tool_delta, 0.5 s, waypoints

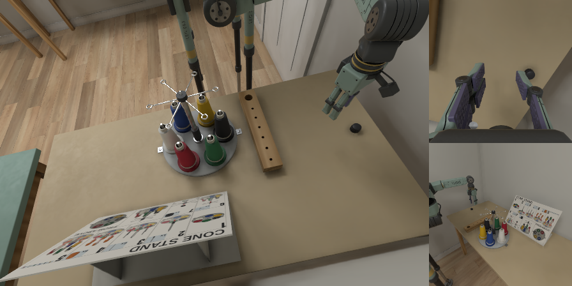R 291 503 378, -1 100 1, 85 0 53, 50. Base. Camera 646, -11 87 49, 99 13 0

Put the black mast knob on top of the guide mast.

R448586566500499482500 B500500500
